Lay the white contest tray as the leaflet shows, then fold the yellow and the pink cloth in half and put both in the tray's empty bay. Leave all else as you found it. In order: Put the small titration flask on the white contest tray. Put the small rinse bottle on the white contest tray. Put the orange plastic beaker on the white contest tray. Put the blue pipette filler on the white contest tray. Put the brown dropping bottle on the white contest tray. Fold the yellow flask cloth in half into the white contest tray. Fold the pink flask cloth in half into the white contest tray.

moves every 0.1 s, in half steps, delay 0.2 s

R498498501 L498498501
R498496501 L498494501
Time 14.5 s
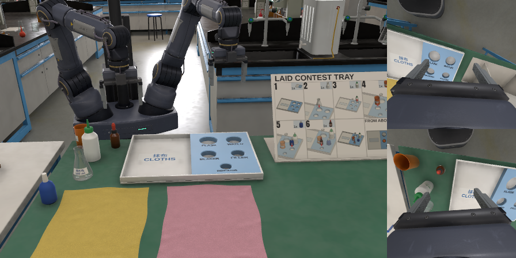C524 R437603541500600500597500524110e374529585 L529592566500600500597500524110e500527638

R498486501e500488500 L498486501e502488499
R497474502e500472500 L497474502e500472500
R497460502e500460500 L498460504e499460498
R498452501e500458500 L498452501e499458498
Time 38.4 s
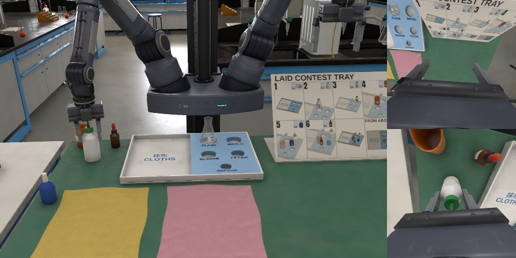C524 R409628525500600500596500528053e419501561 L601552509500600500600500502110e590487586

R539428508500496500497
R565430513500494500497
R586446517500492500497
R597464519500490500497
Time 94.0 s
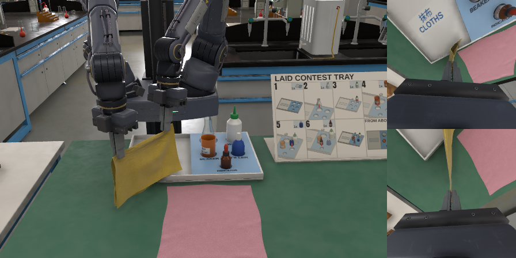C524 R452605454501600500585500447002e433513522 L477605494492599487585500447002e519493543

R564488531498466501500 L511490560509464495500
R566486533497466500500 L510490555509466495500
R564486534499466498500 L510490553512466496500
R561488534500466500500 L508492550512466499500
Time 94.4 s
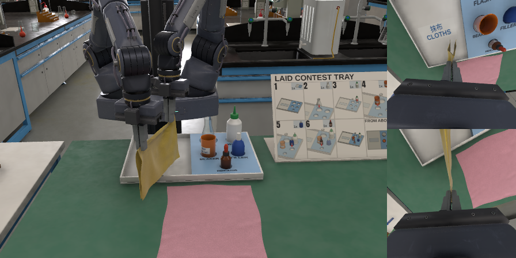C524 R466603460500600501596500472002e438511525 L480603507498600491596500472002e517488551

R557490532498470501500 L507492545510470500500
R546492527497476500500 L505492536509476498500
R532494518499484498500 L502496526506484498500
R514496509500492500500 L499498516504492499500
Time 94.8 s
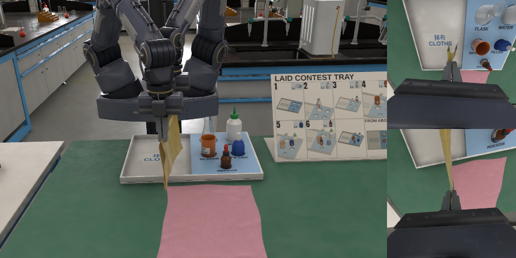C524 R479601468500600500600500495002e443509529 L482601516500600498600500495002e518486557

Re510502503
hold
hold
R498498497
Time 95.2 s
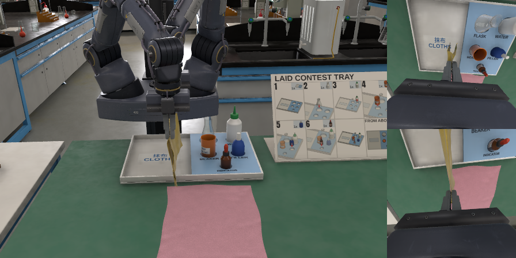C524 R482601470500600501600500502002e445509531 L482601518501600500600499501002e518485558

hold
B498501500
B489503500
B474507501
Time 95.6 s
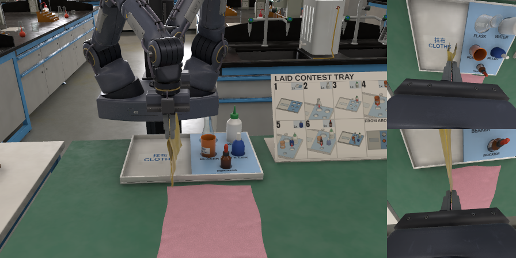C524 R482601470500600501600500502002e445509531 L482601518501600500600499501002e518485558

R500494503 B460511501
B451513501
B450513501
B457512501
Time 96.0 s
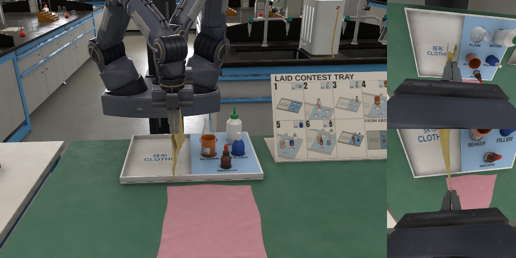C524 R485601483500600501600500502002e448508541 L485601531501600500600499502002e521485569

B469509501
B484505501
hold
hold
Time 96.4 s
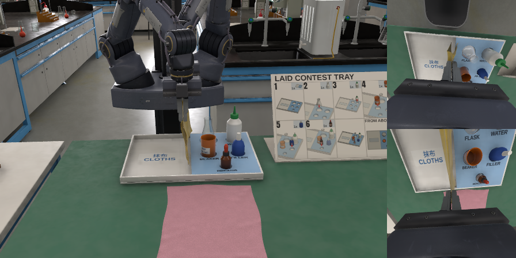C524 R491600501500600501600500502002e453509559 L490601549500600500600500502002e525485587

hold
hold
hold
hold
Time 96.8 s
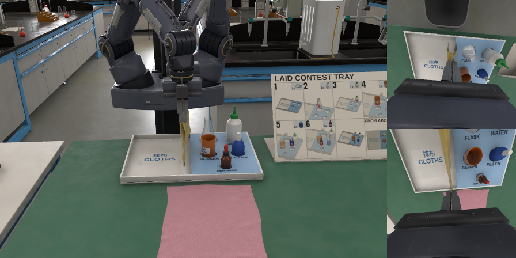C524 R490601500500600501600500502002e453509560 L490601548501600500600499502002e526485588

hold
R498498501500500500500 L498498501502500499500
hold
hold
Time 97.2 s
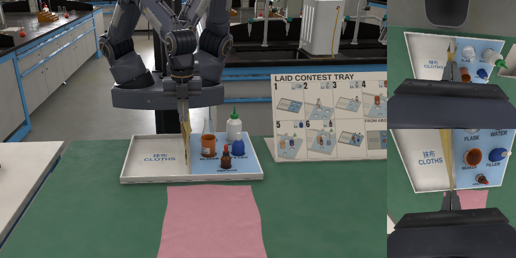C524 R490601500500600501600500502002e453509560 L490601548501600500600499502002e526485588

hold
hold
hold
hold
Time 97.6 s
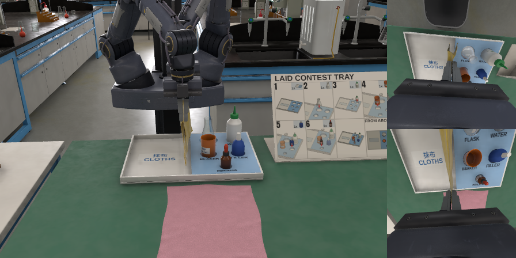C524 R491601500500600501600500503002e453509560 L490601548501600500600499503002e525485588

hold
hold
hold
hold
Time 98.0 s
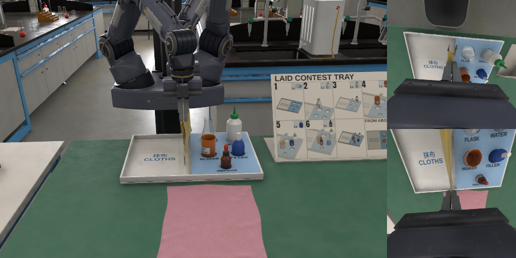C524 R491601500500600501600500503002e453509560 L490601548501600500600499503002e525485588

hold
hold
R496516495 L496518501
R494534492497502500500 L492536499
R487548493498502497500 L486548498
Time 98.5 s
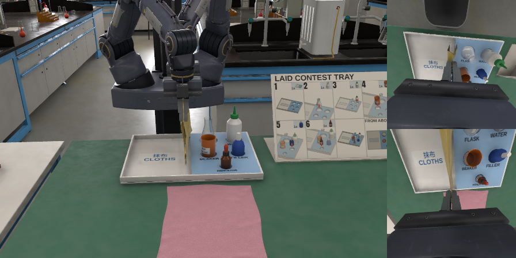C524 R491601500500600501600500503002e453509560 L490601548501600500600499503002e525485588

R479550496498502494500 L480550500500502497500
R473548498498500491500 L472548504500502493500
R468540497497500490500 L467542503500502490500
R465538497497502490500 L464542502501502489500
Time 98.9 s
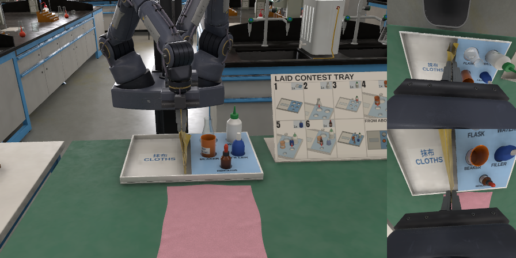C524 R489609499501600501600499502002e453512557 L488608548502600500600498503002e518488581

R465538497500502490500 L464540502503500490500
R463538498499502488500 L462540504501500492500
R463536498499502488500 L462540504500502490500
R463536498499502488500 L461538502500502490500
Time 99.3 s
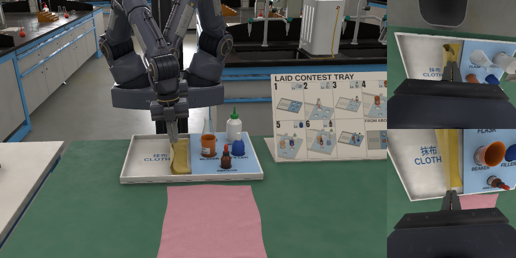C524 R482619499509600501600491503002e447513554 L481619547510599501599490503002e504493575

R462536496499500488500 L461538502501502489500
R462532496499500488500 L461536502503502490500
R462530496500502490500 L461534502501500492500
R460528498498502491500 L461530502501500492500
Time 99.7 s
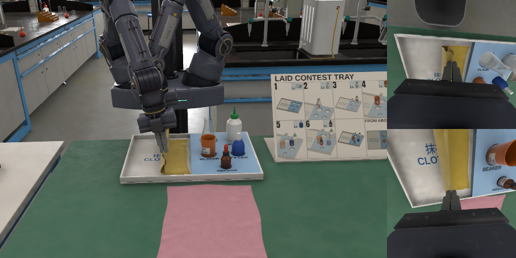C524 R475626499516599501599484502002e438515549 L474626547517599500599483502002e490500572

R460528498497502490500 L460528503501502492500
R462524496499502488500 L460526503501502492500
R463522498500502490500 L460526503501502492500
R460522498500502490500 L460526503501502492500
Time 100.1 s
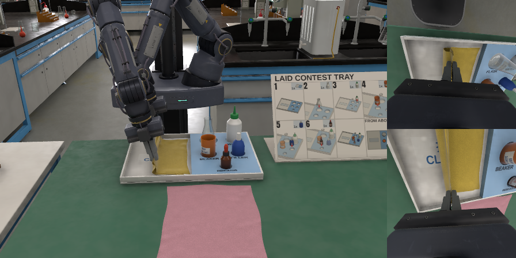C524 R466634499524597501597476503002e429518545 L465634547525597501597475502002e479508571

R460520498500502490500 L460524503501500492500
R465518497498502491500 L464520502501500492500
R472514496498502494500 L470516503501502494500
R483508498499502496500 L484510505
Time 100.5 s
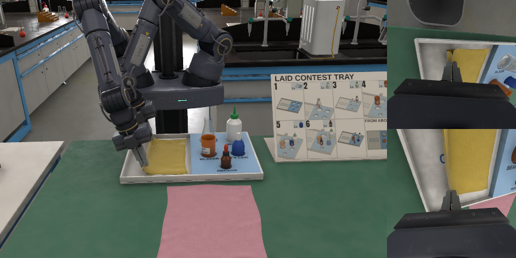C524 R458639499531595502595469502002e418522542 L457639547532595501595468502002e470516572

L494504505
L498502504503500500500
hold
hold
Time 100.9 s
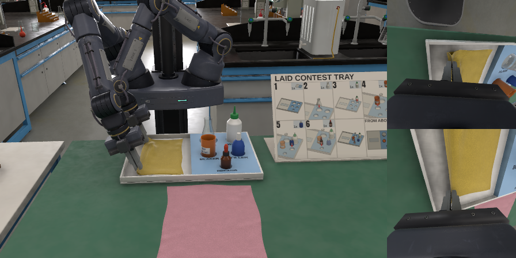C524 R454641499534594501594466502002e413524541 L453641547535594500594465502002e466519572

R499498498498502501523 L500502503500500503523
hold
hold
hold
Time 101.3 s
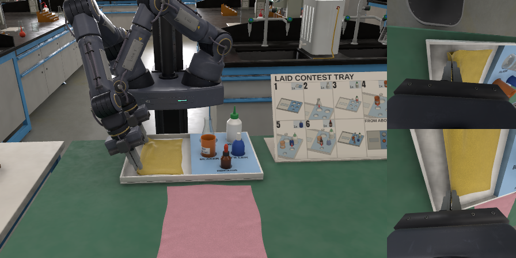C524 R454641499534594501594466502002e413524541 L453641547535594500594465502002e466520572

hold
hold
R501496502 L498496501
R494478502 L494480502
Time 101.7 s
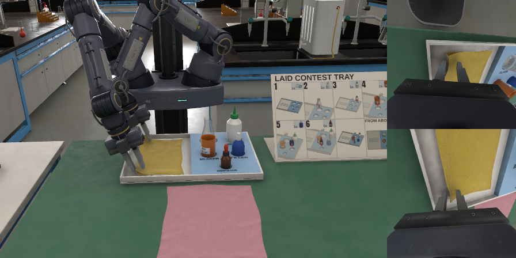C524 R454641498534594501594466502025e413524542 L453641547534594501594466502025e466520572

R488458497500500500513 L489460499500500500513
R490438477 L495440484
R500430454 L509434463
R515444431 L535448440
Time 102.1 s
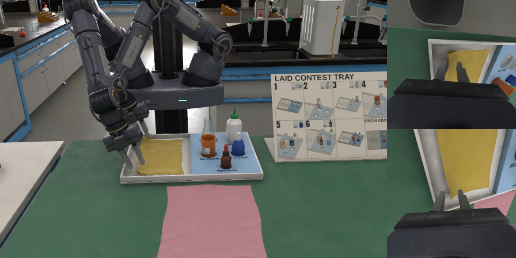C524 R452637498534594501594466502038e412521543 L452637547534594501594466502025e467517573

R528466415 L554470426501500502500
R537480411 L562484420
R538486418 L564490423
R530490437 L566492422
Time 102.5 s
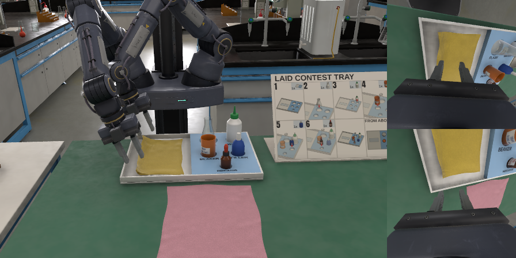C524 R455625484534594501594466502038e416522542 L458626535534594501594466502038e476512569

R521492459497502500500 L564492423
R511494479 L560492427
L556494432
L545496448
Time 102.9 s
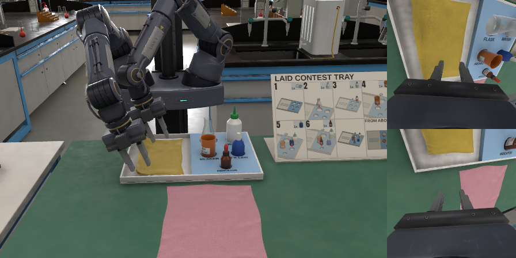C524 R461623470534594501594466502038e423533537 L470625519533594502594467502038e485514561

L530496467
L515496483
L505498496
hold
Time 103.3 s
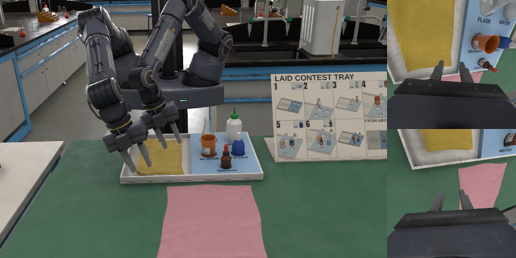C524 R462623468534594500594466501038e423533537 L481624506533594502594467502038e491516556

hold
B503503500
B512510500
B523520499
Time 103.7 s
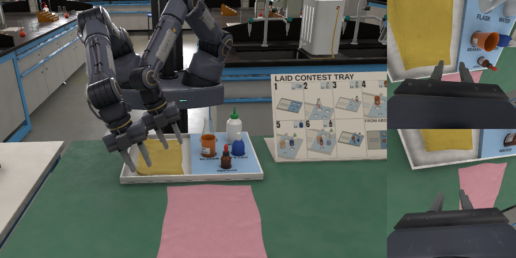C524 R462623468534594500594466501038e423533537 L482624504534594501594466502038e491516555

B534529499
B540534499
B542536499
B538533499
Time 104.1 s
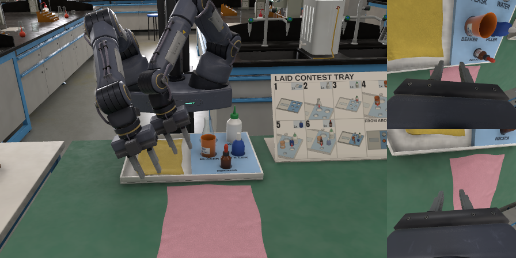C524 R471623457534594500594466501038e431534528 L492624493534594501594466502038e499517546

B531527499
B520517500
B509507500
hold
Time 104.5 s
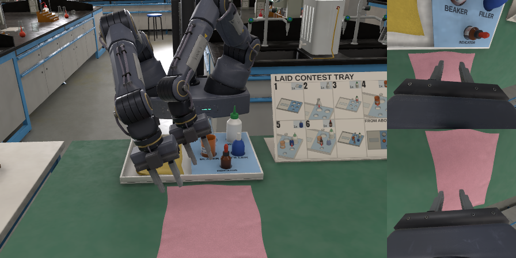C524 R485623442534594500594466501038e445533512 L505624478533594501594467501038e514516530

hold
hold
hold
hold
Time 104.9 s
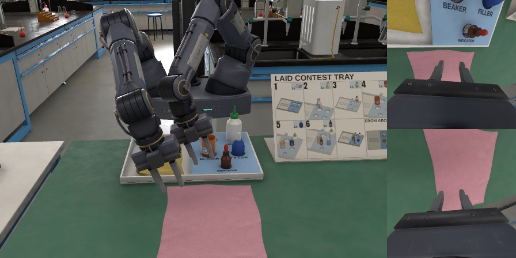C524 R485622442534594500594466501038e447533510 L505623478534594501594466501038e515516529

hold
hold
R500500503500492503500 L510500500500492503500
R501504504500484503500 L520504497500484503500
R502508503499476506500 L532508496499476506500
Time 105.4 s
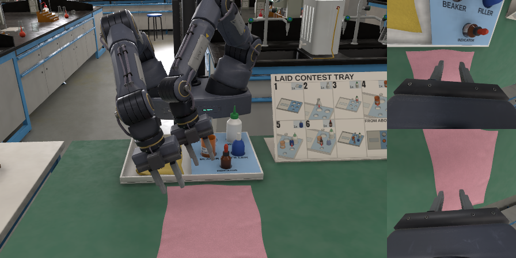C524 R485623441534594500594466501038e447533510 L506624477534594501594466502038e515516528

R501510504500470507500 L538508494498470507500
R501508504499468508500 L544508492498466507500
R499510506498466507500 L544510492498466507500
R499510506498464507500 L543510490498464507500
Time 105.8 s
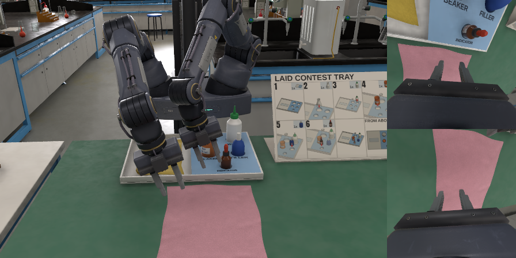C524 R485625441530595505594470517038e449538509 L512625476529595506594470518038e520517526

R498510504496464508500 L541510488496464508500
R500510503496466508500 L539508485496466508500
R500510503496464508500 L538508484496464508500
R500510503495464506500 L531510481495464506500
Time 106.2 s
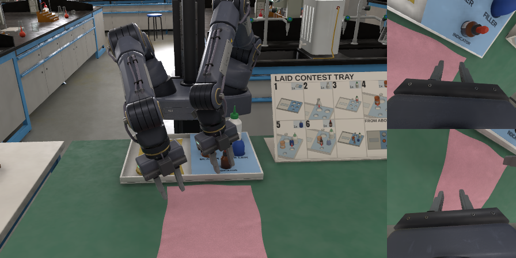C524 R485627442523597510588475542038e452543507 L521628473522597511587476543038e527518523

R498508504495466506500 L526510478495466506500
R498510504495466506500 L523508475495466506500
R498510501495466506500 L522508473494466505500
R498512501494464505500 L518510468494464505500
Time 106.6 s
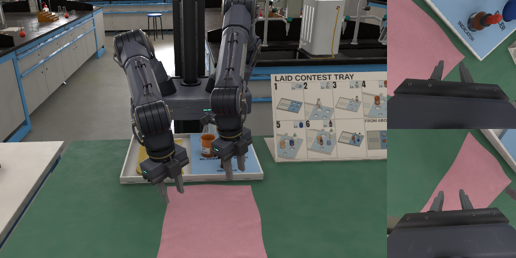C524 R485630442514598512574481565038e456546507 L528630469513598512573482565038e533521520

R500512503494464505500 L515510463494464505500
R500512503494466505500 L510510460492464503500
R500512503494464505500 L506510458492464503500
R498512501492464503500 L503510455492466503500
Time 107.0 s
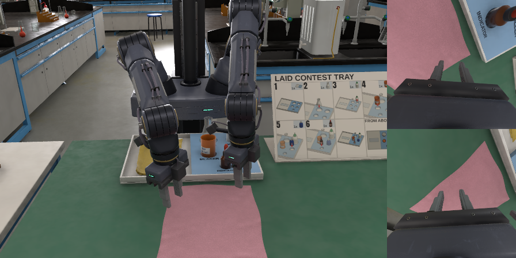C524 R484632442507599511555487582038e458548507 L532632462506599511554487583038e536525517

R500514500491466502500 L502510453491464502500
R500514500491466502500 L501512452491464502500
R498516501492466503500 L500516454491466502500
R500520500492466503500 L502522456491468502500
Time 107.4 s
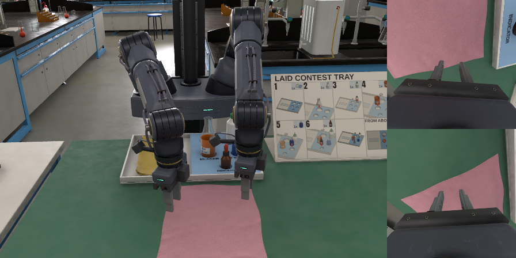C524 R484636442502600506531493595038e459548507 L533635451502600507529493595038e537533513

R501524502493470500500 L502528463493472500500
R500528503494480499500 L500534477496482501500
R498528501497490500500 L498532491497492500500
R500518503 L499520498497498500500
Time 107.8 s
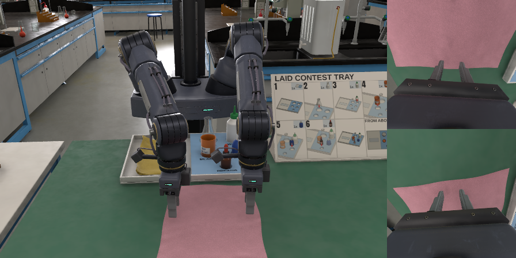C524 R485641441500600501507499600038e459548507 L534640441500600501505499600038e537543510

L501506502
R500498503
hold
hold
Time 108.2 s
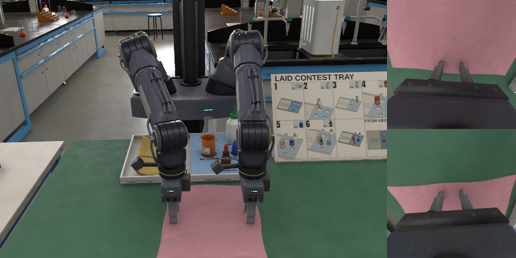C524 R485645441500600500502500600038e459550507 L533645440500600500502500600038e537548509

R498502504 L498500504
R499504506 L499504506
R499504506 L499504506
R500504503 L500504503
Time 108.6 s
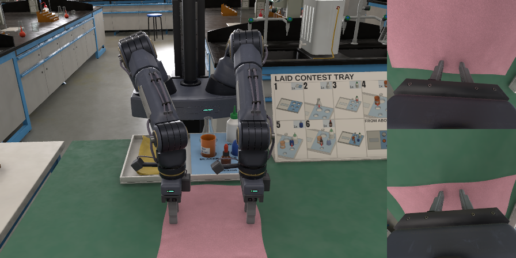C524 R485645441500600500502500600038e459550507 L534645440500600500502500600038e537547509

R500504503 L500506503
R500506503
hold
R500508503500500500490 L500506503500500500490
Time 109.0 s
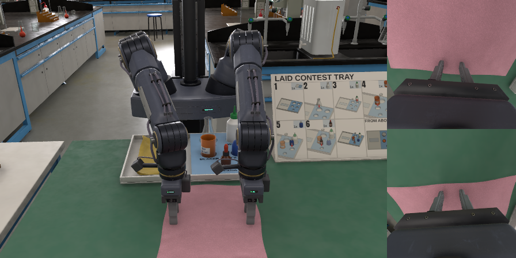C524 R485646441500600500502500600038e459550507 L533646440500600500502500600038e536548509

R500506503500500500490 L500506503500500500490
R500506503500500500490 L500504503500500500490
hold
L500504503500500500495
R500504503500500500494
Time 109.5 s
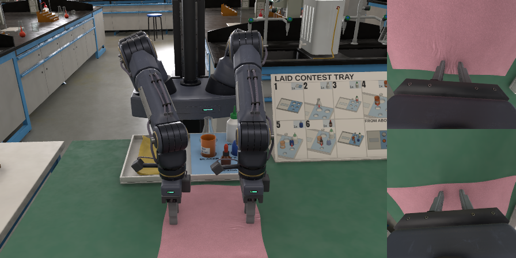C524 R485646441500600500502500600038e459551507 L533646440500600500502500600029e536548509

hold
hold
hold
hold
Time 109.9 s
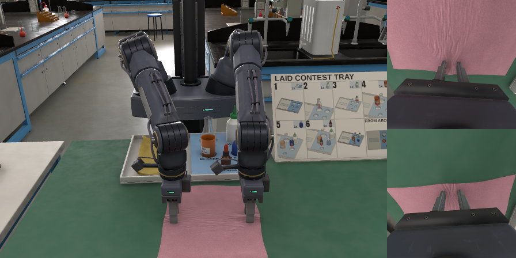C524 R485646441500600500503500600029e460551507 L533646440501600500502500600025e536548509

R498504501499500498490 L500504503501500502490
R498504501499500498490 L500506503501500502490
R500506503500500500495 L500504503500500500490
L501504504500500500494
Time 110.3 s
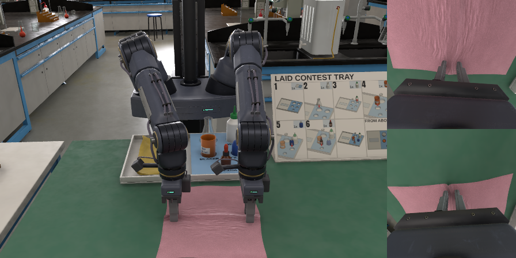C524 R485646441500600500503500600016e459551507 L533646440500600500502500600023e536548509

R498504501
L500506503
hold
hold
R500504503500500500494 L501506504500500500494
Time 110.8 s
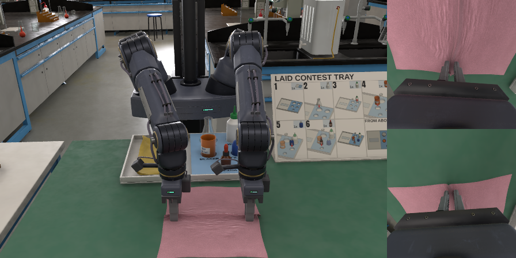C524 R485646441500600500503500600012e459551507 L533646440500600500502500600011e536548509

R500500503500500500494 L501502504500500500494
R498482501497500500494 L501482504
R498456501 L500456503
R500420503500500500500 L500422503
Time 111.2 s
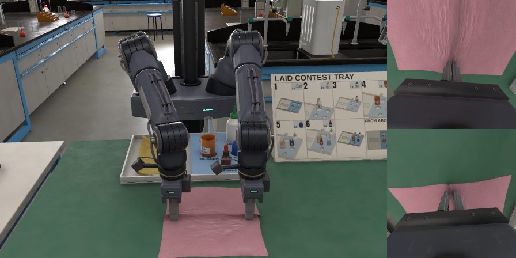C524 R485646442500600500503500600011e459551507 L533646440500600500502500600003e536548509

R500400507 L501400504
R501398522500506500500 L500398507500506500500
R503406540500514500500 L501406514502514499500
R506420561500524500500 L501420522500524500500
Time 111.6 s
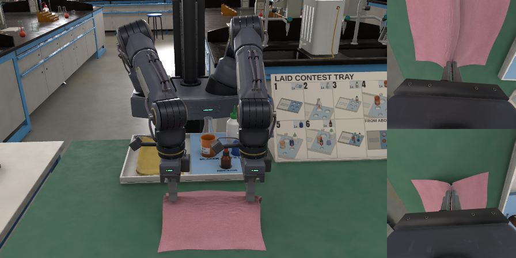C524 R485628442500600499503501600003e458540509 L533628441500600500503500600002e537538511

R508436577500530500500 L501436527500530500500
R511450590500536500500 L498450530500536500500
R513464593502538499500 L496464531501538502500
R515474592503536500500 L494472532501538502500
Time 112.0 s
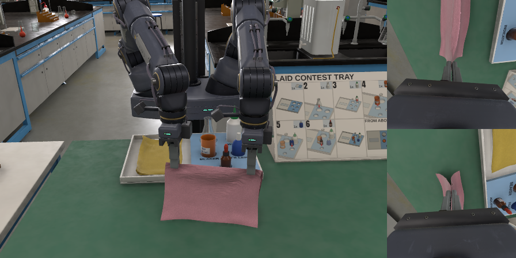C524 R486612456500600499522501598003e455519518 L534612445500600500522500598002e538524517

R518478592503538500500 L493476533502538499500
R519480591500538500500 L490480536500538500500
R523480589500538500500 L490480536500536500500
R525480589500538500500 L488478537500536500500
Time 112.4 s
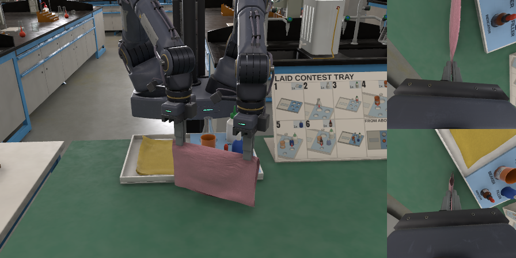C524 R489607476500600499549500587003e456504530 L532607452500600501549500587002e540516522

R525480585500536500500 L485480537500536500500
R526480581502534499500 L484482538500536500500
R526482576503534500500 L484482538500534500500
R521486557501526502500 L488484530500526500500
